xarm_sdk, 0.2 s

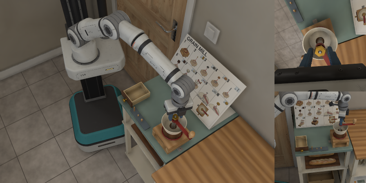R 661 314 211, -1 0 -100, 1 100 0, 39. Base. Camera 1183 -17 1224, -56 17 -81, 28 96 0
arm.set_servo_cartesian([661.2, 313.7, 210.7, -179.8, -0.6, 179.7])
arm.set_gripper_position(304)
base.move(0.0, 0.0, 0.0)

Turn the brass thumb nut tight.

arm.set_servo_cartesian([661.2, 313.8, 210.4, -179.8, -0.6, 209.2])
base.move(-0.1, 0.0, 0.0)
